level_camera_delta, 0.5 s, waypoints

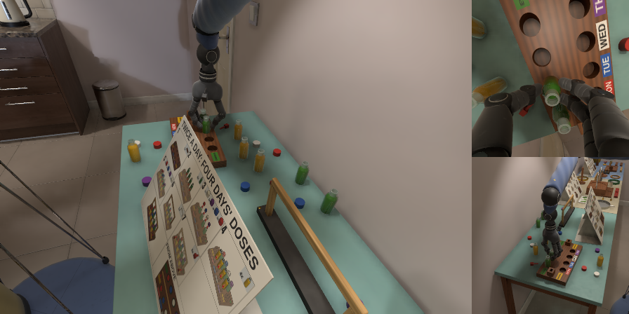R -89 473 803, -4 100 -1, -99 -4 10, 25, tips 0 -25 176, 15 24 178, -15 22 177. Camera 543, 4 62 78, 100 -6 0

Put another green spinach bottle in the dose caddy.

R500497501500500500510t500494500i500506500m500505500
